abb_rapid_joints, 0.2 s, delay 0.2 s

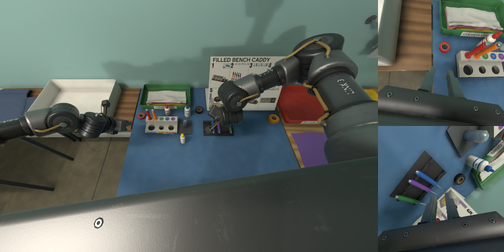R joints 85 27 -119 121 -67 -51 43, 497 -200 112, 53 -1 -85, 55 76 34, 20. L joints 69 52 -99 115 -37 -40 112, 533 251 106, 53 -21 -82, -35 -94 1, 28. Torso joints 802. Camera 117 -10 702, 51 -7 -86, -14 -99 0
T_ROB_R: MoveAbsJ [85.4,26.5,-118.6,121.0,-67.2,-51.0,43.2], vmax, fine, tool0;
T_ROB_R: g_MoveTo 19.8;
T_ROB_L: MoveAbsJ [69.4,51.5,-98.6,115.1,-37.2,-40.3,111.7], vmax, fine, tool0;
T_ROB_L: g_MoveTo 27.8;
Set_torso [802.0];

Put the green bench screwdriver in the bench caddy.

T_ROB_R: MoveAbsJ [82.6,30.8,-123.8,122.4,-64.7,-62.2,26.6], vmax, fine, tool0;
